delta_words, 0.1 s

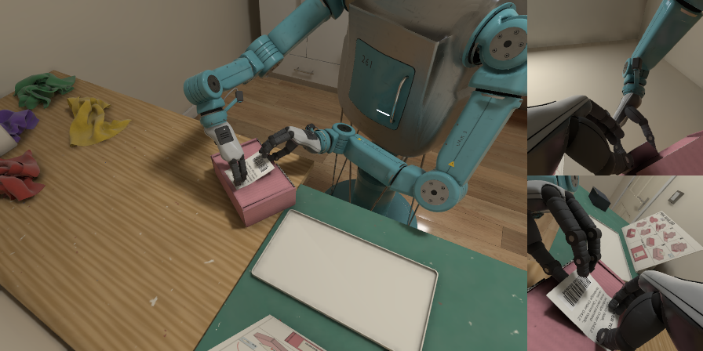R -108 576 524, -1 100 0, 42 0 -91, 34, tips 15 22 124, 21 72 125, 4 72 125. L -27 552 562, -88 36 -32, 27 92 28, 24, tips 15 -22 125, 21 -61 125, 4 -62 126. Base. Camera 664, -5 75 66, 100 6 0

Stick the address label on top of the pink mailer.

R right 1 down 9 tipaway 0 close 6t499508499i500500500m500501502 L right 6 up 1 away 4 tipaway 2 tipright 3 close 2t500497499i500500500m500501500 B500500500
